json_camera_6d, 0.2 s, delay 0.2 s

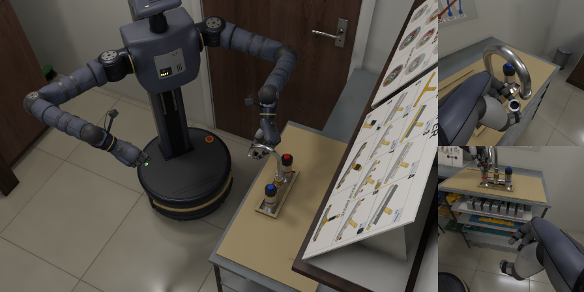R -285 35 1822, 36 23 90, 79 44 -43, 20, tips 15 22 124, 15 72 125, 6 43 74, -10 41 66, -21 39 59. L 138 29 1774, -43 76 48, -51 -64 56, 11, tips 16 -28 124, 15 -63 125, 6 -45 63, -10 -43 56, -22 -42 51. Base. Camera 1556, -7 -63 -77
{"right": {"position": [-0.285, 0.035, 1.822], "rotation": [0.491, -0.871, 0.021, 0.792, 0.436, -0.426], "gripper": 0.020, "thumb": [0.015, 0.022, 0.124], "index": [0.015, 0.072, 0.125], "middle": [0.006, 0.043, 0.074], "ring": [-0.010, 0.041, 0.066], "little": [-0.021, 0.039, 0.059]}, "left": {"position": [0.138, 0.029, 1.774], "rotation": [-0.739, 0.000, -0.674, -0.515, -0.645, 0.565], "gripper": 0.011, "thumb": [0.016, -0.028, 0.124], "index": [0.015, -0.063, 0.125], "middle": [0.006, -0.045, 0.063], "ring": [-0.010, -0.043, 0.056], "little": [-0.022, -0.042, 0.051]}, "base": [0.000, 0.000, 0.000]}

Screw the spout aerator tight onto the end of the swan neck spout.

{"right": {"position": [-0.285, 0.035, 1.822], "rotation": [0.491, -0.871, 0.021, 0.792, 0.436, -0.426], "gripper": 0.020, "thumb": [0.015, 0.022, 0.124], "index": [0.015, 0.071, 0.125], "middle": [0.006, 0.044, 0.074], "ring": [-0.010, 0.041, 0.066], "little": [-0.022, 0.040, 0.060]}, "left": {"position": [0.121, 0.043, 1.762], "rotation": [-0.737, -0.001, -0.676, -0.520, -0.639, 0.568], "gripper": 0.000, "thumb": [0.016, -0.037, 0.122], "index": [0.017, -0.054, 0.123], "middle": [0.006, -0.045, 0.064], "ring": [-0.011, -0.042, 0.057], "little": [-0.021, -0.041, 0.052]}, "base": [0.000, 0.000, 0.000]}
